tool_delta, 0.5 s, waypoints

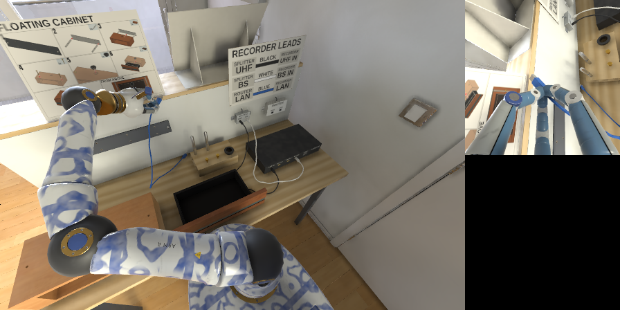R -292 375 588, 29 52 80, -13 85 -51, 0, tips 0 -3 145, 7 4 146, -7 4 146. Base. Camera 1566, 0 75 66, 100 0 0

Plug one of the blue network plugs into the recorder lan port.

R503393434518481496542t500526480i466480466m535480466 B500500500
